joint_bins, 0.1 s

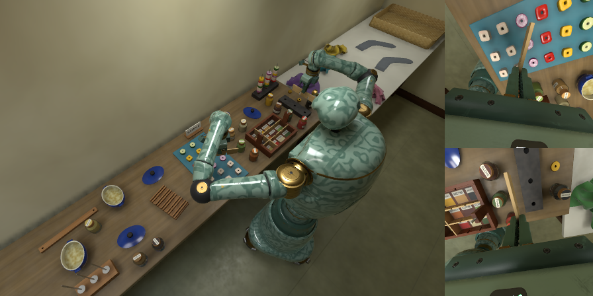R joints 91 77 -68 119 144 -132 -89, 388 -373 1073, 0 0 -100, 0 -100 0, 4. L joints 90 58 -72 120 139 -129 -15, 415 263 1046, 0 1 -100, 85 -53 -1, 4. Torso joints 327. Base. Camera -43 697 1958, 41 -41 -82, -68 -73 2

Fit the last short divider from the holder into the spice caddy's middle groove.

128 128 128 128 128 128 128 0 131 115 125 129 129 128 130 0 128 128 128 128
